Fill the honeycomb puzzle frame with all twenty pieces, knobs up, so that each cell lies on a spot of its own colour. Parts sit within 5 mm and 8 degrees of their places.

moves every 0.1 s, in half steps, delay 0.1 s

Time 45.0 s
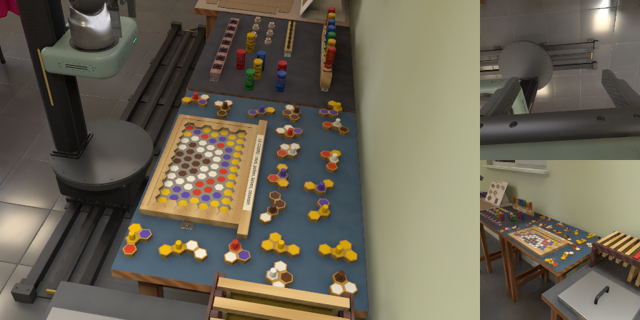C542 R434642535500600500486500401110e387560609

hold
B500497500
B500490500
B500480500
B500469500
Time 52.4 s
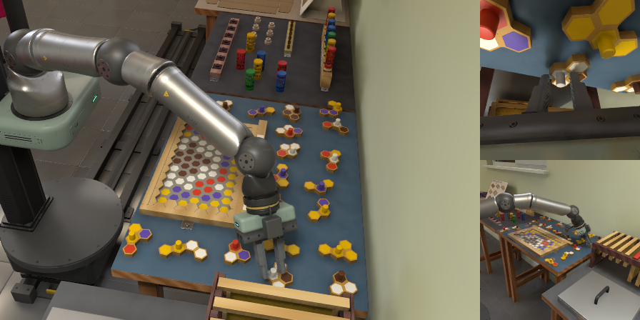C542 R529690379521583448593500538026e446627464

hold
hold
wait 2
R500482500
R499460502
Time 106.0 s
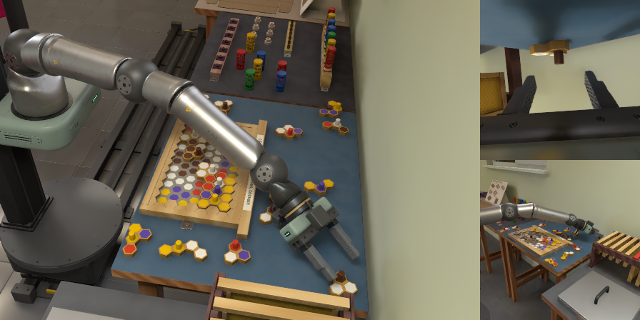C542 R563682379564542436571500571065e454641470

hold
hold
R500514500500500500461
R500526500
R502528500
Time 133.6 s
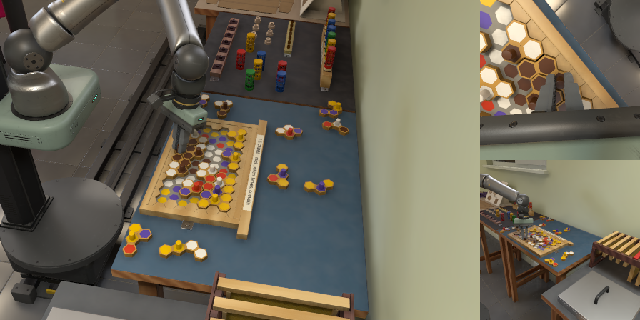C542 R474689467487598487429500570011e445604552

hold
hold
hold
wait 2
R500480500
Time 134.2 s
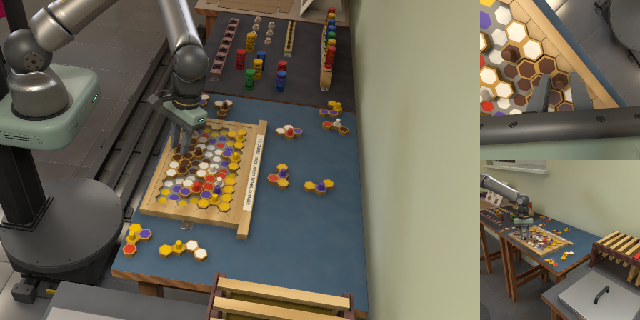C542 R474689467487598487429500570026e445604552

R500462502
R502460516502498500500e484486512
R504468536506492499500e476482520
R507476574511482495500e456470533
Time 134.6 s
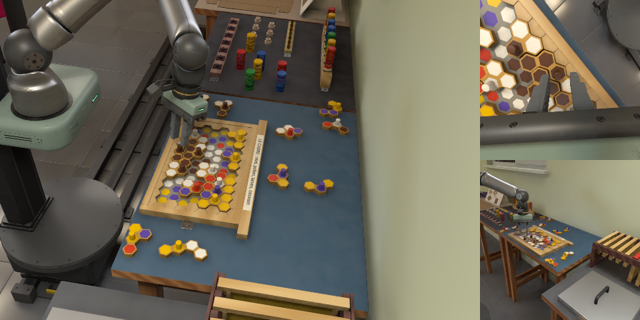C542 R475682469488599488428499569026e443601554

R511486608515474494500
R513496626517470492500
R514504628519470492500
R514508630519470492500e438472535
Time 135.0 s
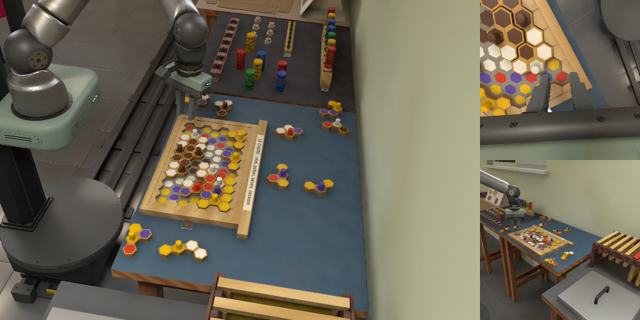C542 R477679493495600498415497553026e430593562

R514512630518470490500e442478532
R512514620516472488500e448480525
R510516604514476489500e457484516
R507516572509484494500
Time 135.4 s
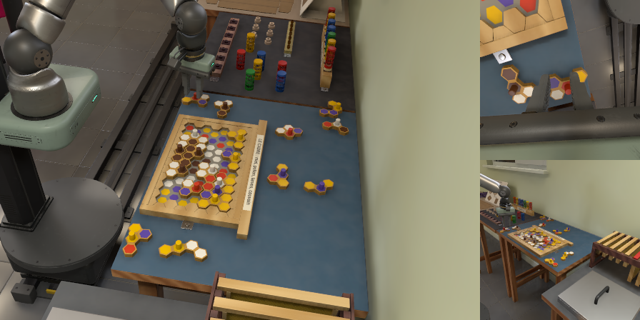C542 R480682521502600510405498532026e417588569

R505512538505490497500
R504506516
hold
hold
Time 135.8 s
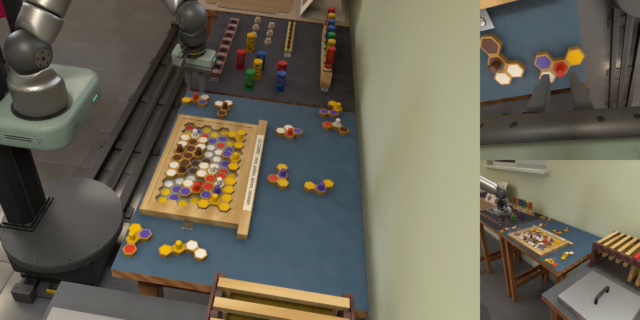C542 R481684529503599513403500526026e414587570

hold
R498514500
R498526500
R500528500
R500522500
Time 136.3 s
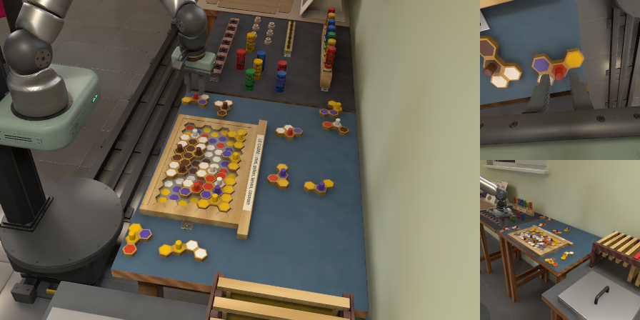C542 R480688529503599513404500526026e416588571

R500516500
R500508500
R500504500
hold
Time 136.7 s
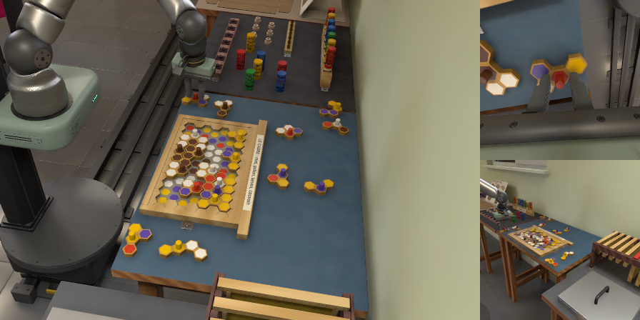C542 R480691529503599514403500526026e417589571

hold
R500500500500500500474
hold
hold
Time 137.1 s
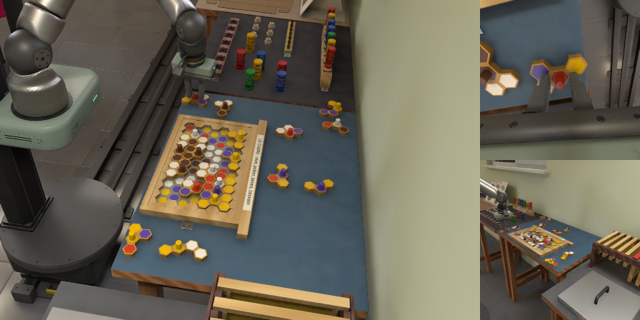C542 R480691529503599514403500526020e417589571

hold
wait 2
R500482500
R500462498500498500500
R504454489500492500500e486484491
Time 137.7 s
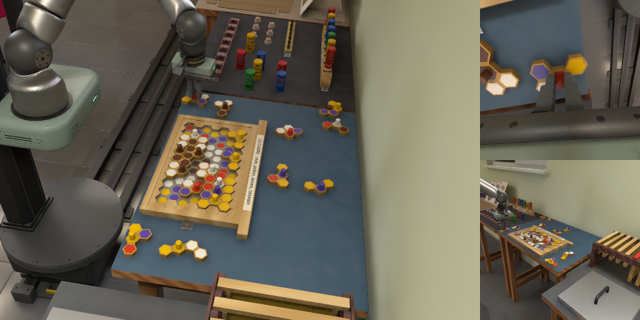C542 R480688529503599514403500526011e415587570

R509456475500480500500e500486482
R514464447500458500500e523484458
R521476423500436500500e545486436
R524490410500426500500e555496429
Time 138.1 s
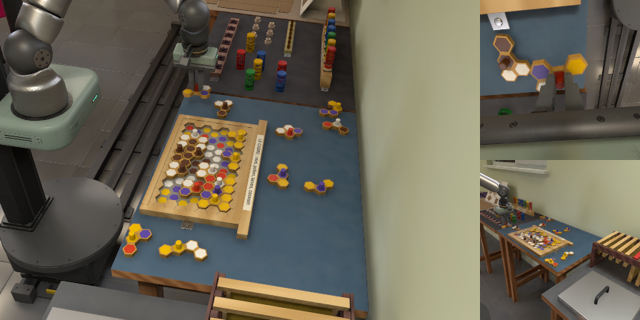C542 R483680520500599514400500502011e419584561

R526498408500426500500e558504431
R525500406500424500500e556510433
R525500406500424498500e552512434
R525500406500424498500e546514436
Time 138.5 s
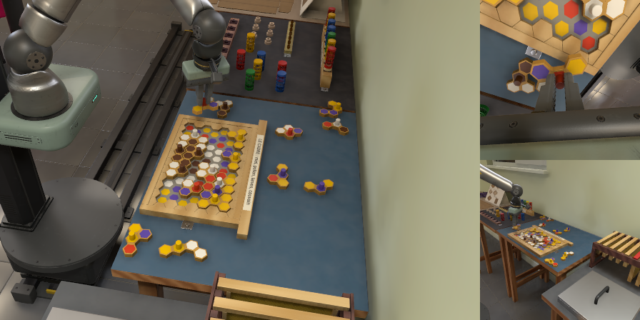C542 R488679500492599512415500447011e432586546

R525500406498424500500e543518437
R527500405498422500500e540520435
R527500405500422500500e536520434
R527504403500424500500e532522435
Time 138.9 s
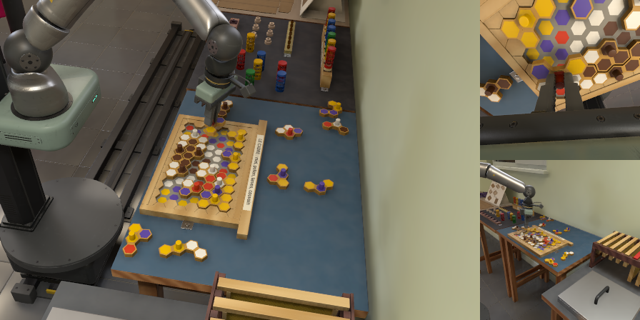C542 R494679479487599506460500409011e441590531

R527506405500424498500e528522436
R524506412500430498500e523522441
R523506423500438498500
R516506447498456500500
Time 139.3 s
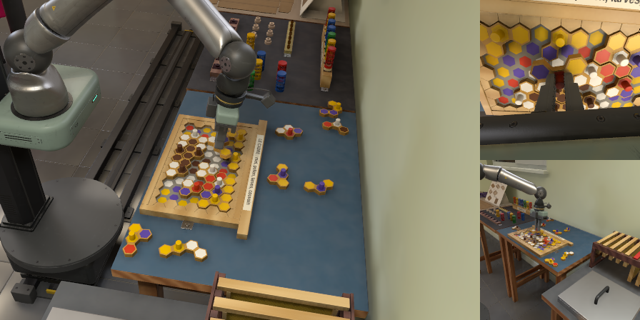C542 R500680459486599498513500401011e447595518

R508504471498476500500
R504502491500490498500
hold
R500500500500500500500
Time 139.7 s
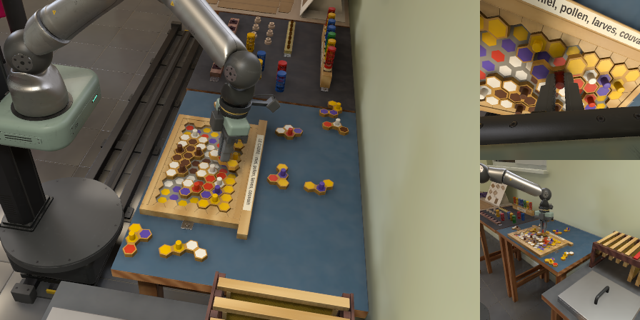C542 R502681453487599495530500405011e447596515

hold
R500502500
R500510502
R500518502
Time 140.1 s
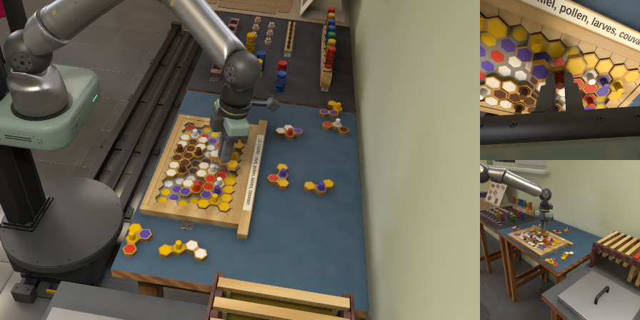C542 R502682453487599495530500405011e448596515

R500522500
R500522500
R500520500
R500516500
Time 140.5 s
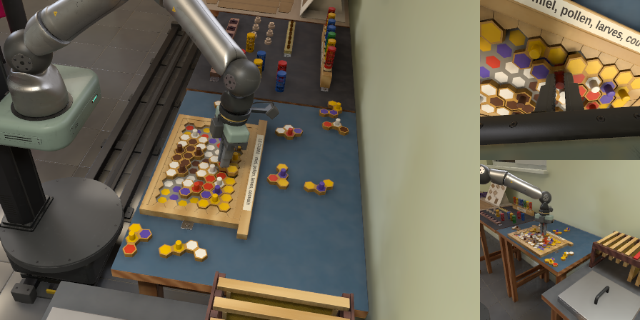C542 R502687453487599496530500405011e449598515

R500514500
R500510500
R500506500
hold
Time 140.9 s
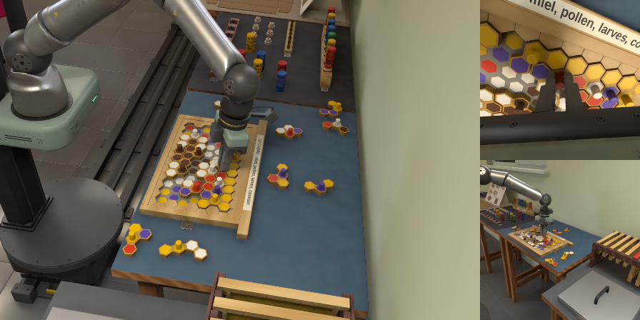C542 R502689453487599495530500405011e449599515

hold
R500500500500500500515
hold
hold
hold
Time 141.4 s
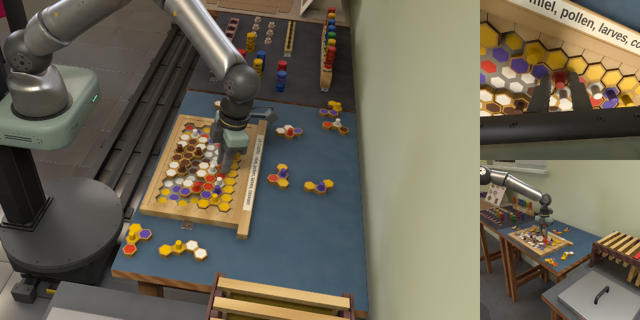C542 R502689453487599495530500405026e449599515

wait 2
R500482500
R502462500
R510458500500502498500
R529466499501504496500
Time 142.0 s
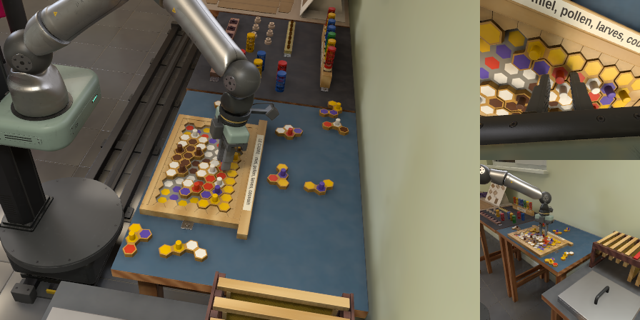C542 R503684453487599495530499405026e448597515

R557480499502508489500e515520486
R583492497503512485500e526536478
R598504496504514481500e532548470
R600510495506512480500
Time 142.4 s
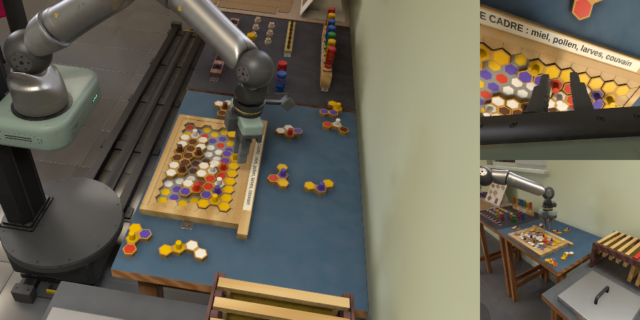C542 R517680453496600498523499403026e453604510

R596516498506512482500
R583518497504512483500
R557518499503508487500
R533512499503504493500
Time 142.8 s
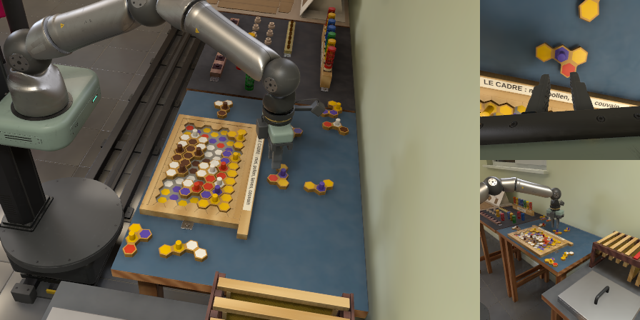C542 R535683452507600501515500401026e457613503

R514506499501502496500
hold
hold
hold
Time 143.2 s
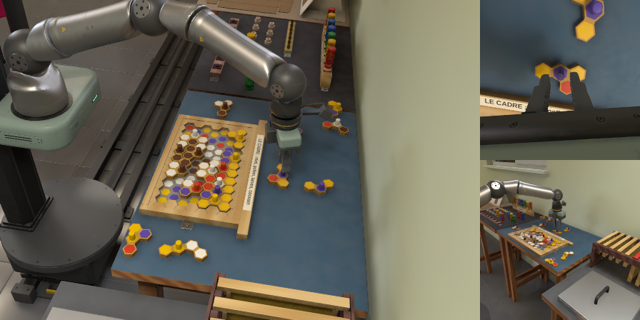C542 R539684452510599502513500401026e458616501

R500514500
R500526500
R500528500
R500522500
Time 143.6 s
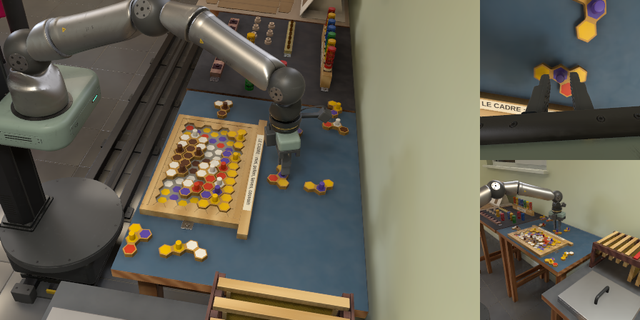C542 R539687452511599502513500401026e458617501

R500516500
R500510500
hold
hold
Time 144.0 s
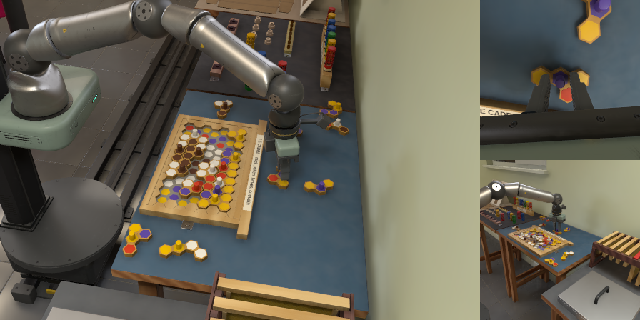C542 R539691452511599502513500401026e459618502

R500500500500500500474
hold
hold
hold
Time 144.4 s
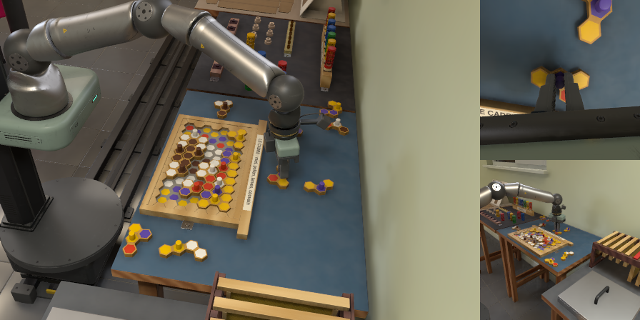C542 R539691452511599502513500401011e459618502

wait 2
R500482500
R498462500
R487452507500506500500
R475456518500516500500
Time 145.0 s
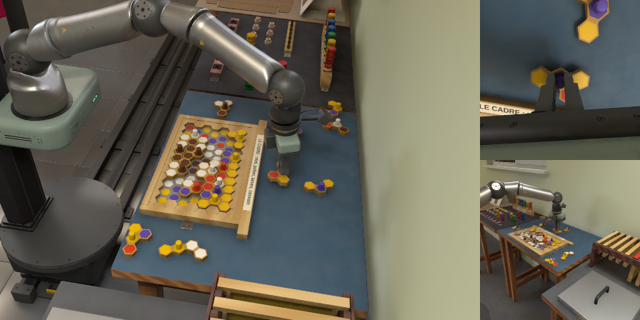C542 R539687452511599502513500401011e458617501

R450464539500532500500e475434570
R424478553500548502500
R410488562500556502500
R406496563499558502500
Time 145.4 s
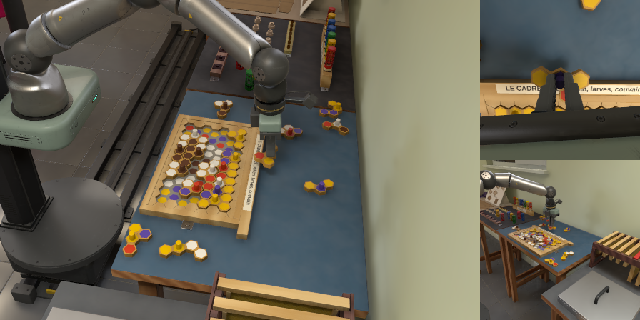C542 R528679460511599499489501401011e452602515

R405500568499558502500
R407502567500558500500e442452586
R406504565500558500500e441460580
R406506565500556502500e439466574
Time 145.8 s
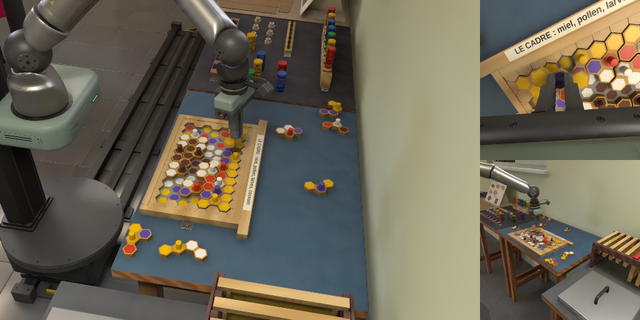C542 R507679474510599495448501415011e439588534

R411506560500554502500e442474567
R424506553500548502500e448482558
R449506537500532502500
R472504521500518500500
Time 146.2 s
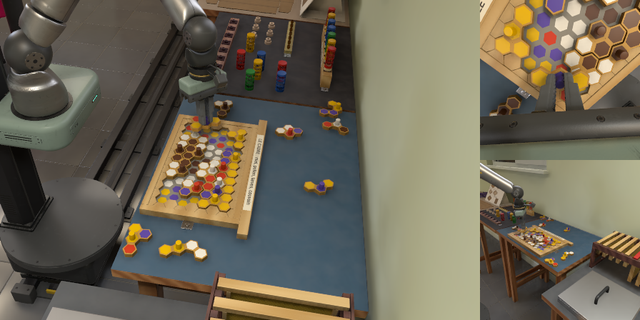C542 R487680488506599491417501445011e424582550

R487502507500508500500
R497500503
hold
hold
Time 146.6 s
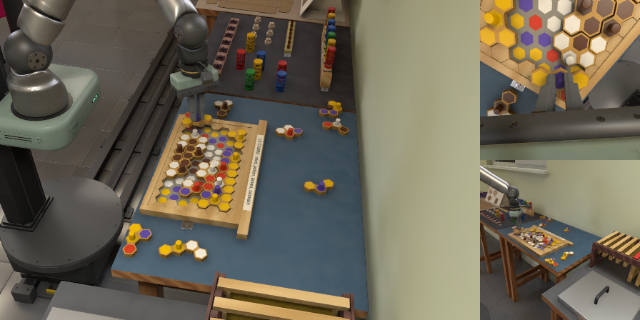C542 R484681490506599491414501449011e423581551

R502510500
R502520500
R500524500
R498522500
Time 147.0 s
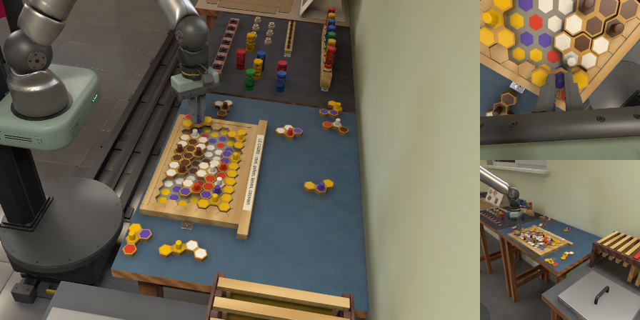C542 R484684490506599491414500449011e425582551

R500520500
R500518500
R500514500
R500510500
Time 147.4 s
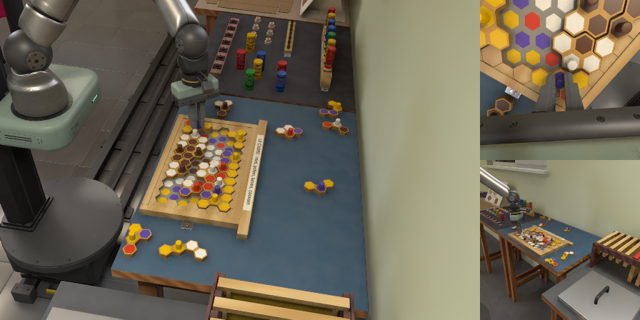C542 R484688490506599491414501449011e427584550

hold
R500502500
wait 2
R500502502502500500515
hold
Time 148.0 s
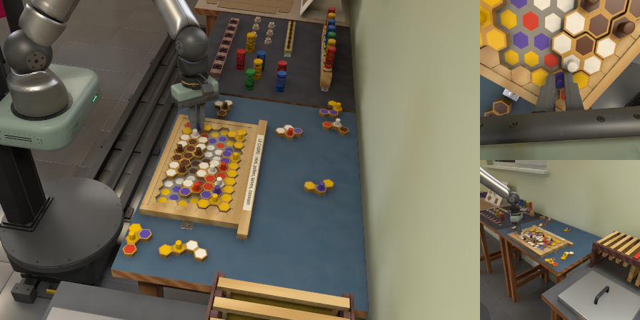C542 R484689490506599491414500449011e427584550

hold
R500500500500500500500
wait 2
R500480500
R502462501500498500500
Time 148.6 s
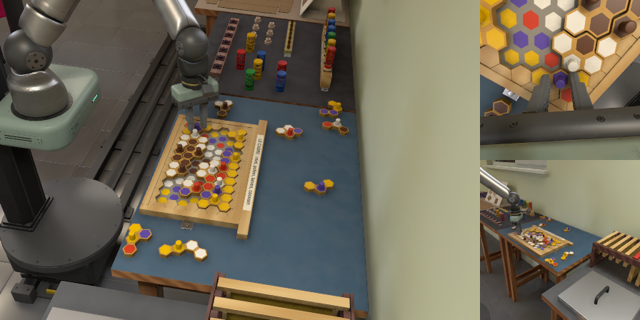C542 R484689490506599492414500449026e426583550

R509458512500490502500
R519468530501476504500e488494509
R540486565504450507500e498502509
R559502595504428509500e510508506
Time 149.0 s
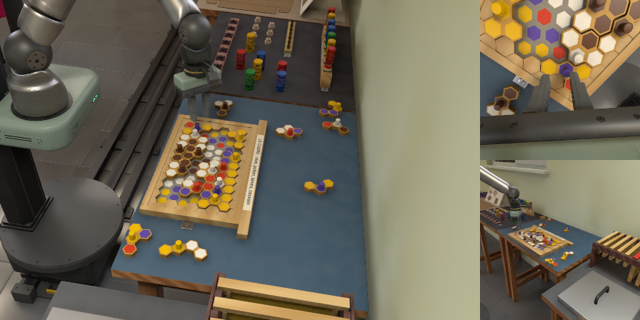C542 R488681495505600493422499437026e423582551

R563512600506422509500e517514504
R555516594508430506500
R540516565505450505500
R523512536502472501500
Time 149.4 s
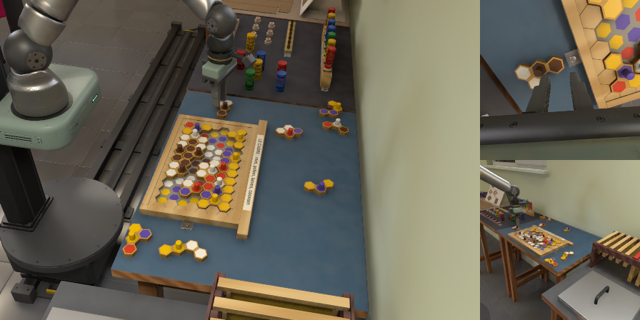C542 R500683516501600499466499406026e427585552

R510508514502490500500
R501502504502498500500
hold
hold
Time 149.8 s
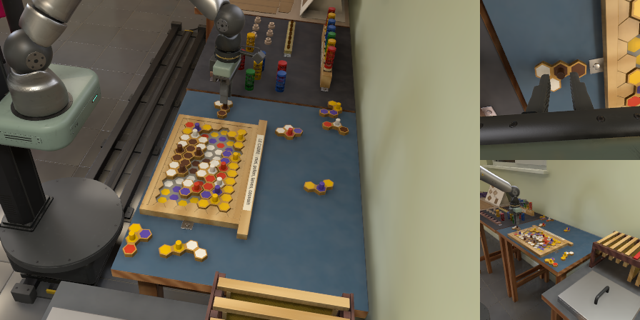C542 R502685519500600500474500403026e428585552

R500514498
R500526498
R501528498
R500522500
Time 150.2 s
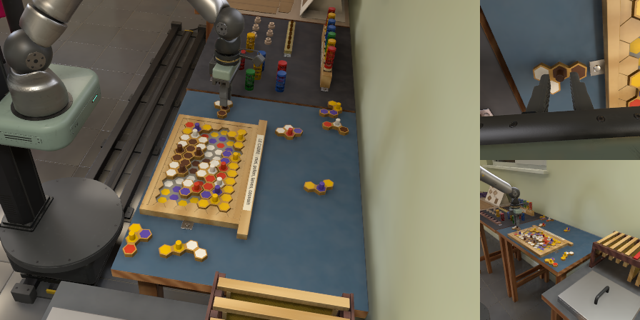C542 R502687518500600500474500404026e429586552

R500516500
R500508500
hold
hold
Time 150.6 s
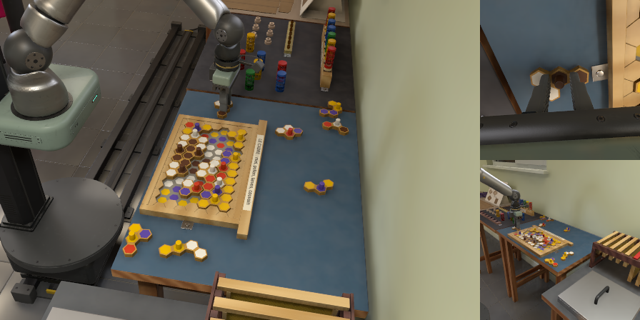C542 R502691518500600500474500404026e431588552

R500500500500500500474
hold
hold
hold
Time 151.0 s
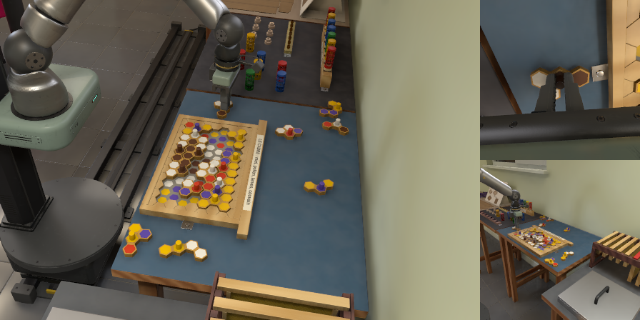C542 R502691518500600500474500404011e431588552

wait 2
R500482500
R500464498
R497454486500506500500e485488497
R495456468500516500500
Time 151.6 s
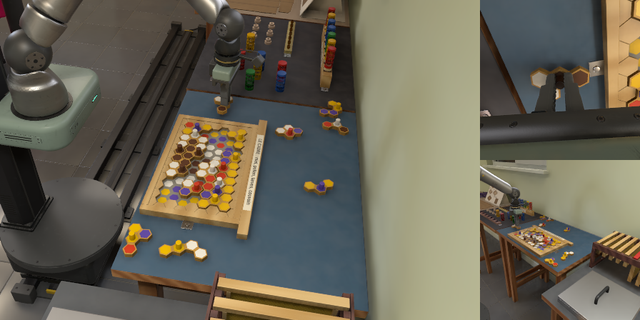C542 R502686518500600500473500404011e429586552

R488464433500530500500
R482476397500544500500
R478490382500552500500e525506465
R478498380500554500500e533514466
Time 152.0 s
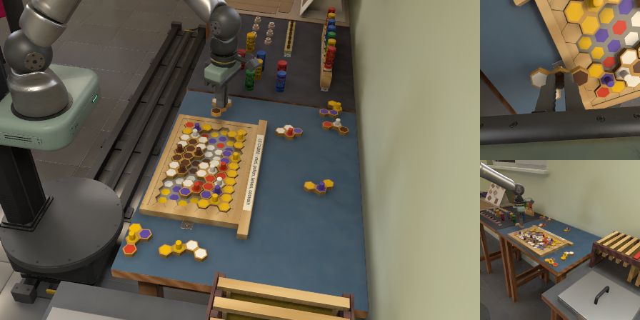C542 R499679501500600500449500414011e429584547

R478504380500554500500e538518460
R478506380500552500500e541520455
R480506390498550500500
R483506401498544500500
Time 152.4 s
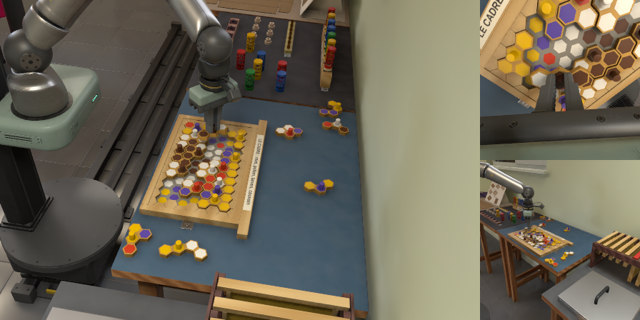C542 R494680474500600500419500442011e437588538

R486506433500530500500
R493504463500516500500
R499502486
hold
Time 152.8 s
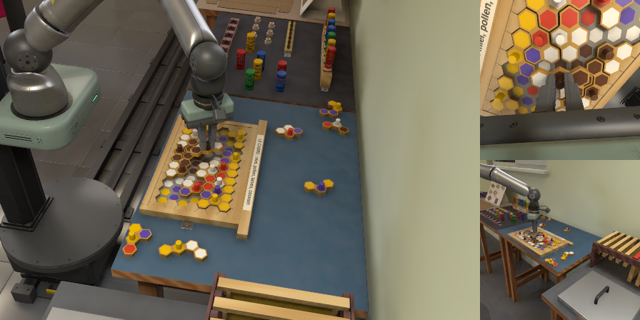C542 R492681461500600500409500459011e443591530

hold
R500510500500500500500
R500520500
R500524500
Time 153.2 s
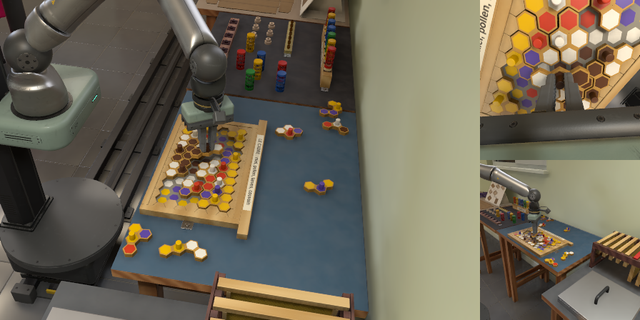C542 R492682461500600500409500459011e443592530

R498522500
R500520498
R500516500
R500514500e507510503
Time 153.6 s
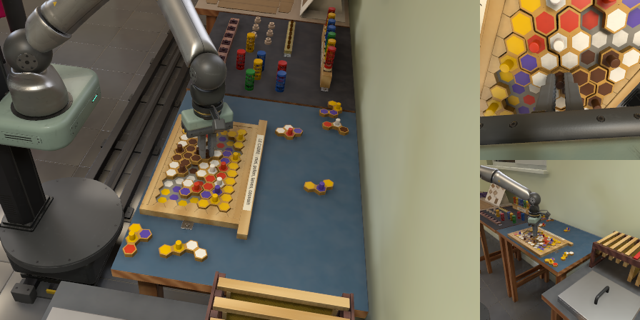C542 R492687461500600500409500459011e444593530

R500510500
R500506500
R500502500
hold
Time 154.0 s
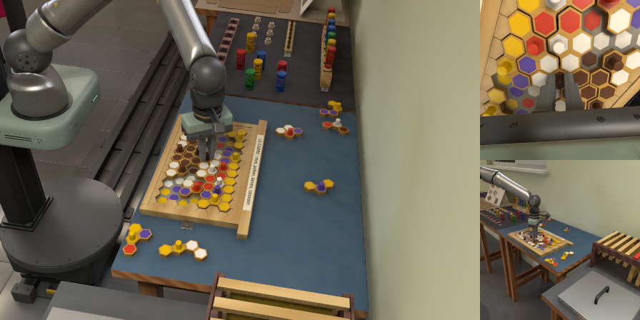C542 R492689461500600500409500459011e445595530

hold
R500502500500500500515
hold
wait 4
R500480500
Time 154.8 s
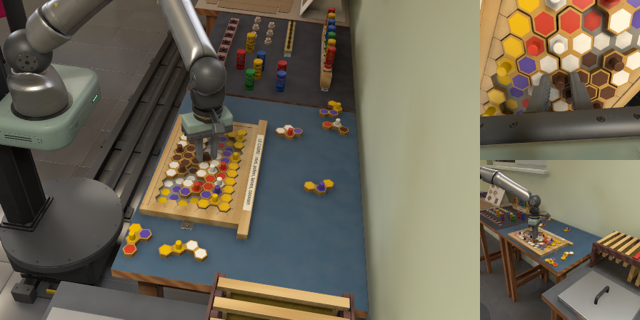C542 R492689461500600500409500459026e445595530

R502462500
R514458497500496498500
R533466490497492495500
R567478480493484489500
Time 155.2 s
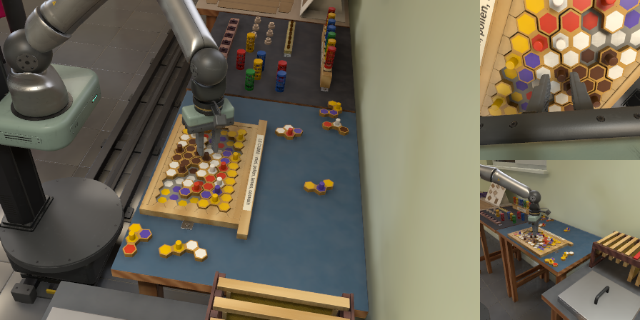C542 R493683461501600500409501458026e444592530

R600488470489474486500e527530477
R613496467486470483500e537542473
R618498468485470481500
R621500465484470483500
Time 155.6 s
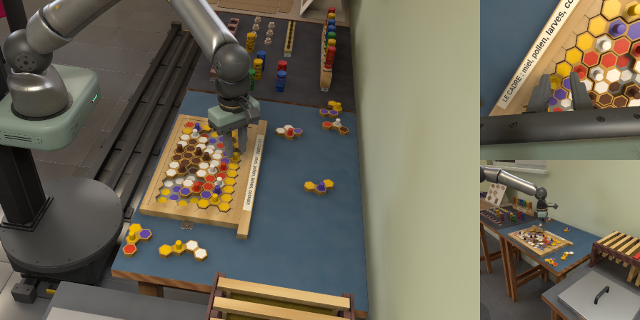C542 R513679455511599493418505443026e449598525

R621502463482470484500
R621506465481470482500
R619510466479470482500e538570452
R612514468480472486500
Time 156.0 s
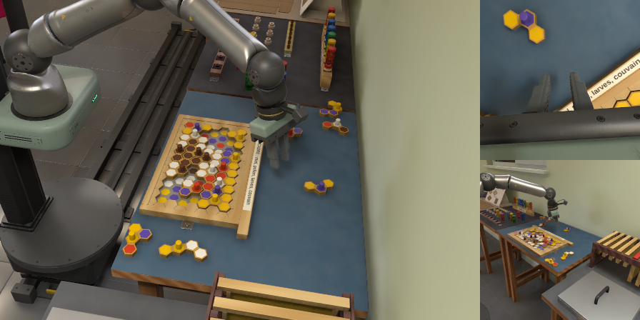C542 R542680447527595484436505423026e459614512

R598516471483476488500
R567514478488484491500
R538512489492490494500
R518506498
